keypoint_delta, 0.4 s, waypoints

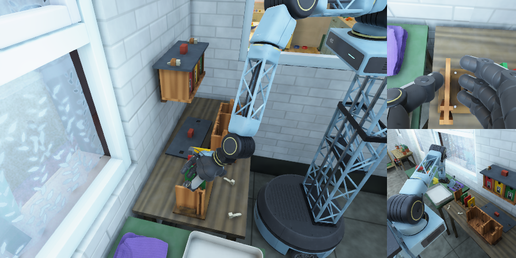R -19 699 584, -58 79 18, 26 -3 96, 22, tips 0 -24 175, 30 21 178, 0 21 178, -30 21 178. Base. Camera 923, 0 61 79, 100 0 0

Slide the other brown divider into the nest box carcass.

R498507496499498494500499502t500500500i500500500m500501500r500501500 B500500500
